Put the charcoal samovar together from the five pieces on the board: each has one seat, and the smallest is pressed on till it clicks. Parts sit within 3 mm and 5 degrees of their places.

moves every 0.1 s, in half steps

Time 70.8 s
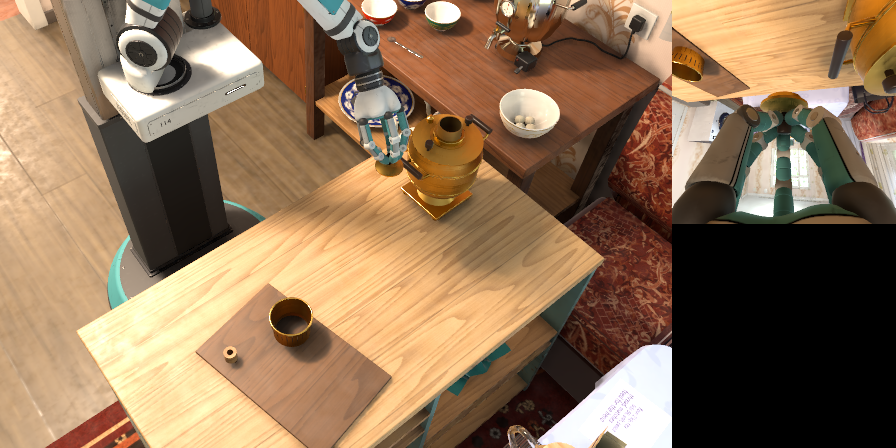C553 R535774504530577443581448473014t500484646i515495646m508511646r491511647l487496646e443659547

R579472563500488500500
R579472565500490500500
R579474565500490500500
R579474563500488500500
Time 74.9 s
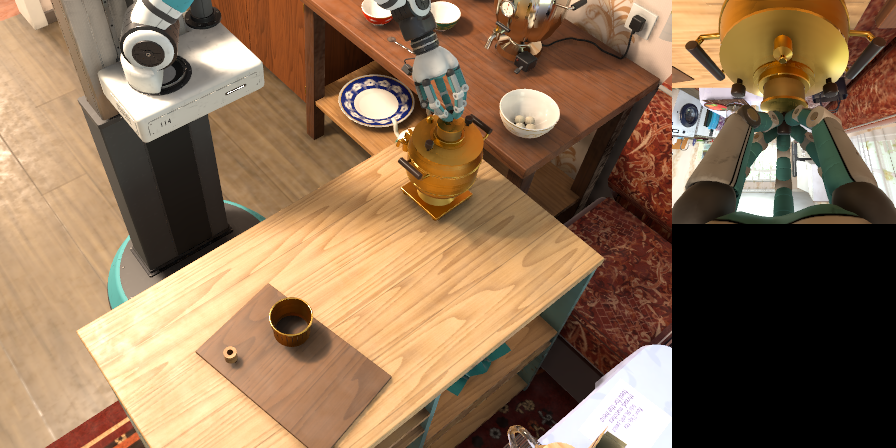C553 R569772534542574447583446489014t500485646i515495646m508512646r491512647l487496646e461670557

Rt498513493
Rt499507497i489503494m496493496r508490493l506503497
R502504502t500501500i499500500m499500500r501500500l501500500
Rt500499500i501500500m500501500r500501500l499500500
R504502501m501500500
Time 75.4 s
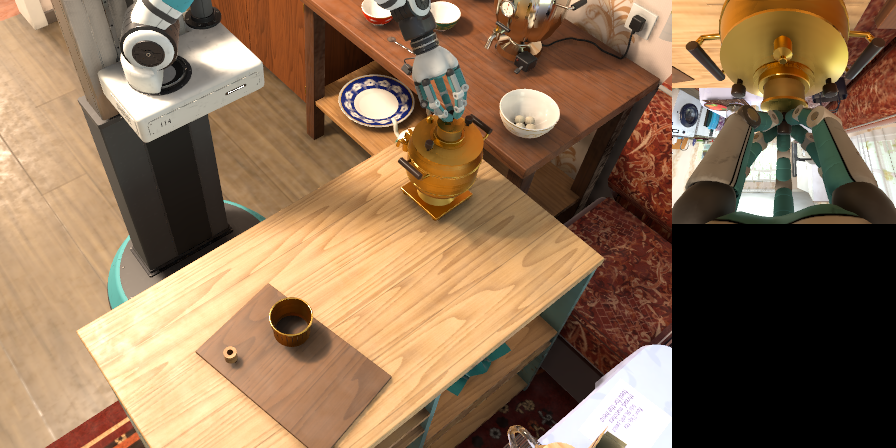C553 R569772534542574447583446490017t500484647i516495647m508514647r489514648l485496647e461670557

Rt500499499i501500499m501500499r500500499l500500499
Rt500499499i501499499l499499499
Rt500495499i504498499m503503499r498503499l495498499
Rt500495500i504498500m504505499r497505499l493497499
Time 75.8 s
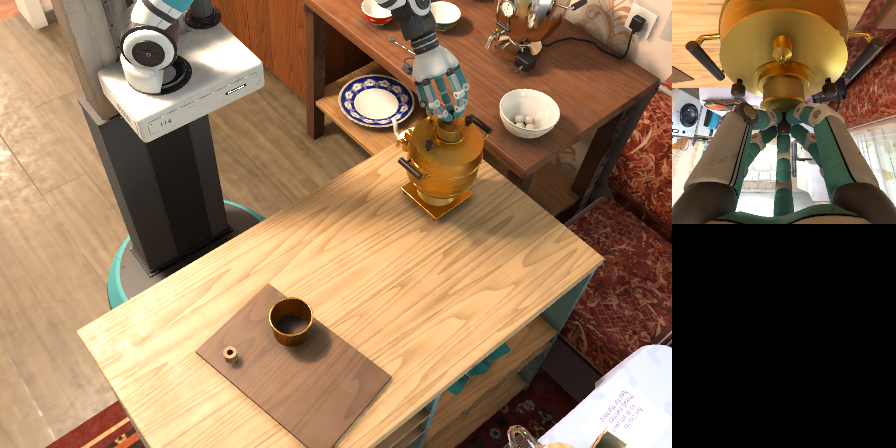C553 R569772534542574447583446490020t500481646i518494646m510514646r489514647l484495646e461670557

Ri503499501m503504500l495498500
Rt500499501r499502500
hold
R495494505500502502500t500496501i505499500m503504501r498504501l496498501
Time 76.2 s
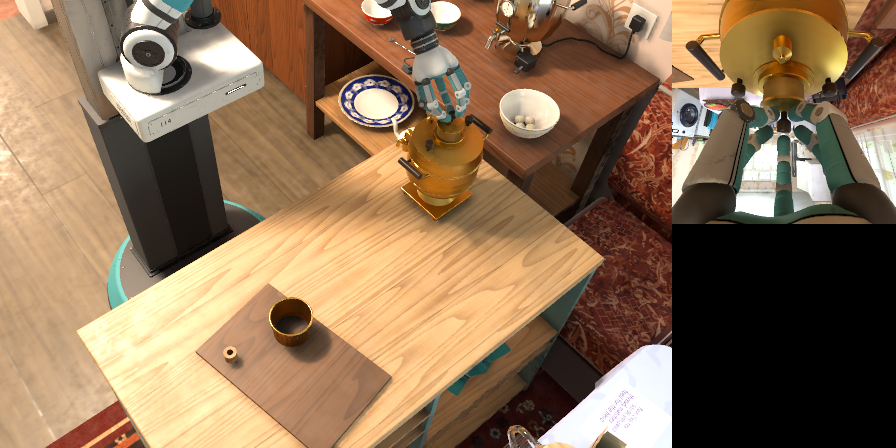C553 R568772534541574447583446489028t500478646i521493647m513518646r487518646l479493646e461670557

R478476513t500491500i508498500m505507500r496506500l492497500
R460480498500504500500t500489500i511497500m507509500r494509500l490497500
R446504459498508502500t500489500i511496500m507510500r493509500l489496500
R442524430497510504500t500489500i512496500m507510500r493510500l488496500
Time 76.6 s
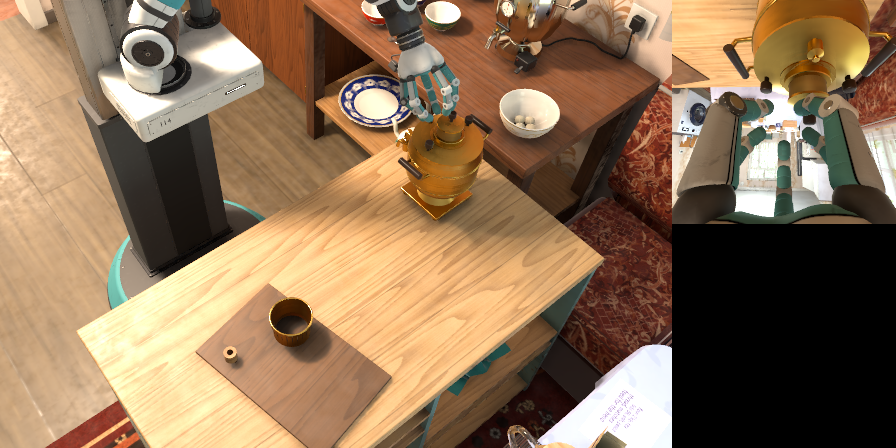C553 R558769529538574444583446487052t500465647i532490646m520528647r480527646l468489646e454666556

R441530422498510502500t500489500i512496500m507510500r493510500l488496500
R439528422498512502500t500489500i512496500m507510500r493510500l488496500
R437528423498514502500t500489500i511496500m507510500r493510500l489496500
R439528424498514502500t500489500i511496500m507509500r493510500l489497500
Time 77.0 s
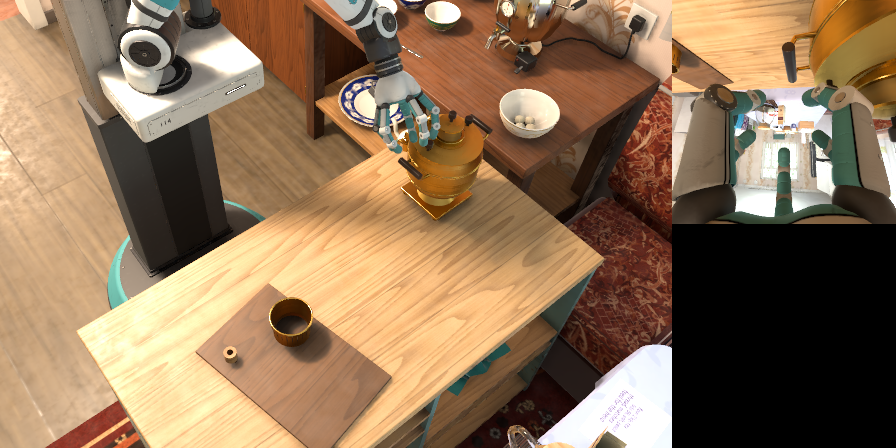C553 R543775512533573440582447480080t500451647i546485647m528539647r472539646l454485646e450663551

R439528424500514502500t500489500i511496500m507509500r493510500l489497500
R439528424500514502500t500488500i511496500m507509500r493510500l488496500
R439530424502514502500t500491500i509497500m506508500r494508500l490497500
R441534424505516505500l494498500
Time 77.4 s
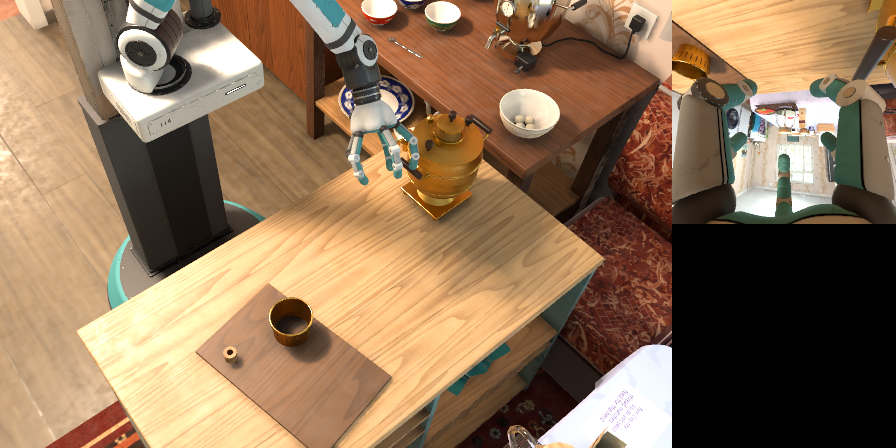C553 R529781495525574438580448470106t500438647i558481647m536549647r464550647l442481646e447661545

R441536424507518505500
R441538426509518507500
R443542426513518508500i501500500
R445544427515520508500
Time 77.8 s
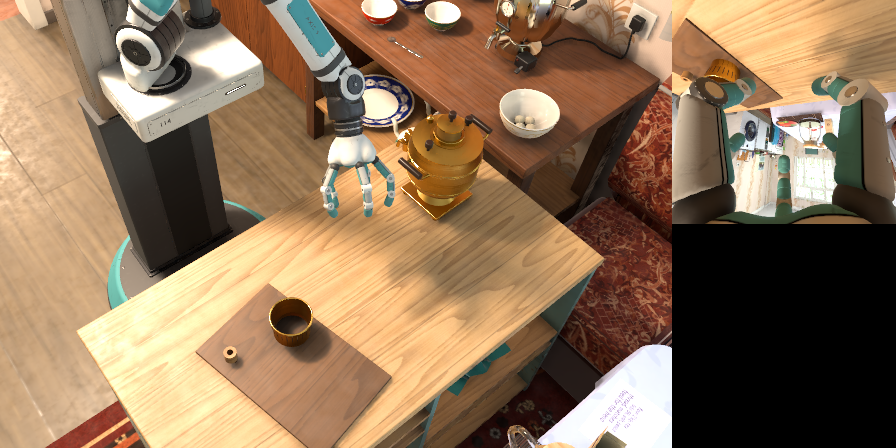C553 R515789478513581442577455455109t500438647i559480647m537551647r463551647l441481646e447662537

R445544427517520507500
R443546426517520505500
R443546426517520505500
R444546429516518502500
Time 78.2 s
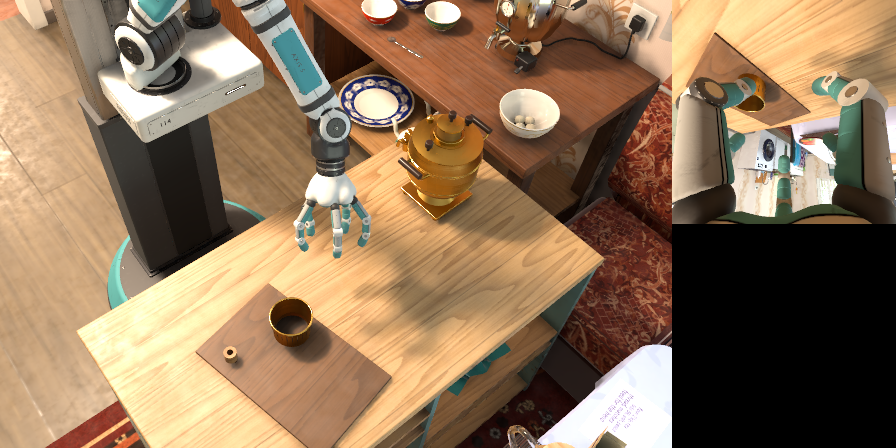C553 R501799462502588453570465438109t500437647i560481647m537551647r463551647l441481646e448666526

R444546429516518499500
R443546426515520496500
R441548426513520496500
R448548431513516496500
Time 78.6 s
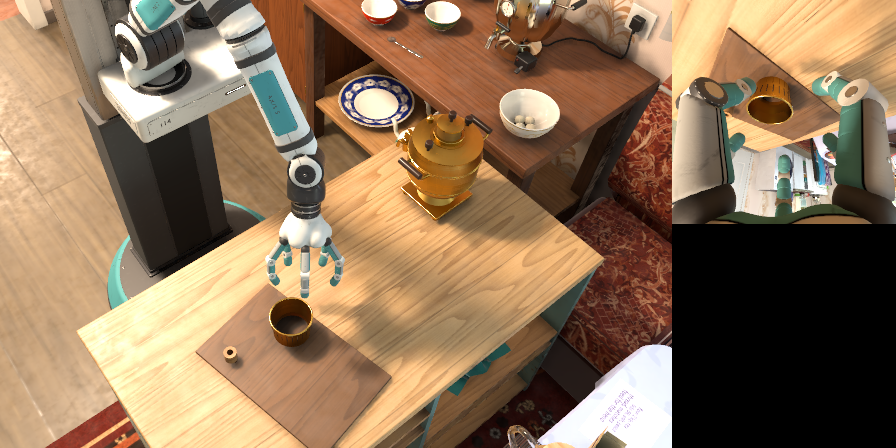C553 R487810446498593463560471425109t500437647i560481647m537551647r463551647l441481646e447671513

R459548439509512495500
R473544455505510497500
R488540474
R500528486
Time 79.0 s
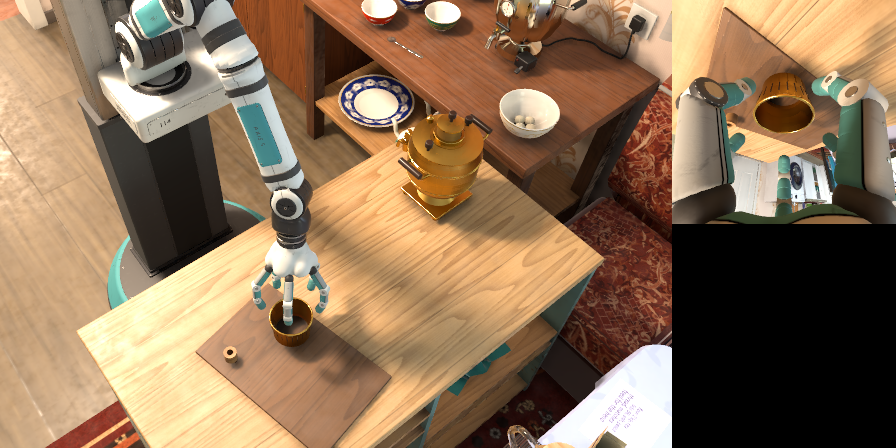C553 R482819438498594467555473421109t500437647i560481647m537551647r463551647l441481646e447678503

R503514494
hold
hold
hold
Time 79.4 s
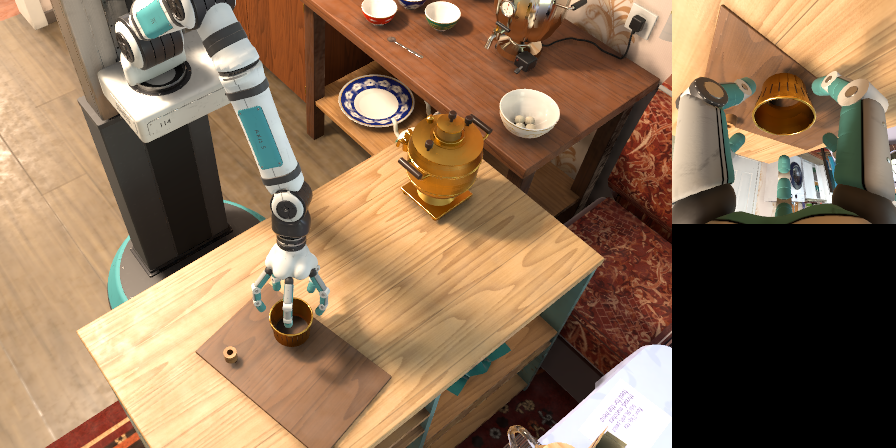C553 R482819438498594466555472421109t500437647i560481647m537551647r463551647l441481646e447679502

R504524490
R503544482
R503546480500500502500
R502538484t500502500i499501500m499499500r501498500l502501500
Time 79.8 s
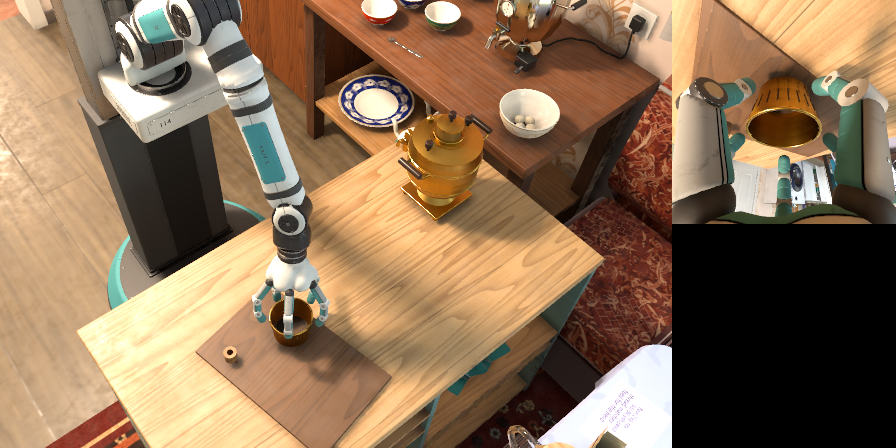C553 R482827435498594466555473421109t500437647i560481647m537551647r463551647l441481646e449684498

R502534486t500505500i495502500m497496500r503496500l505502500
R502530488t500508500i492503500m495493500r505493500l509503500
R503518492t500510500i490503500m494491500r506491500l511503500
R503508496t500511500i489503500m493490500r507490500l511503500
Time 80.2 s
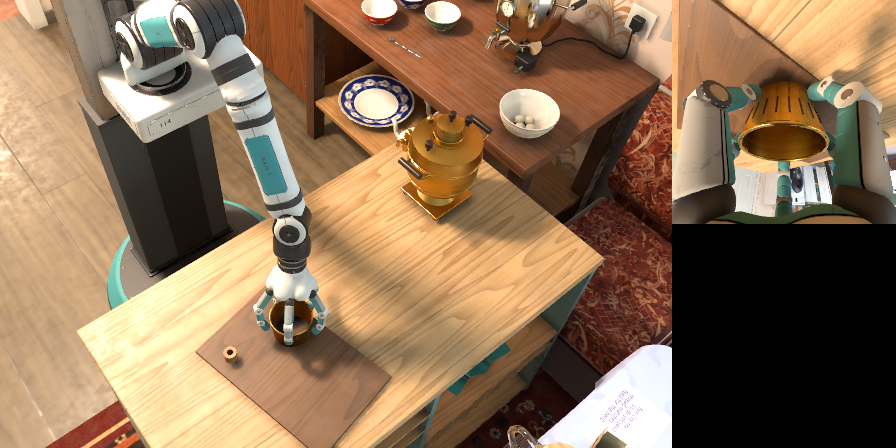C553 R482832433498594466555473421091t500447647i551484647m532543647r468544647l450484646e451688495

Rt500511500i489503500m493490500r507490500l511503500
Rt500501500m493490500r499501500l511504500
Rt500503499i496501499m498497499r503496499l503501499
Rt500509497i489504497m494492497r507490497l510503497
Rt500515496i482506495m490486495r512483495l517506495
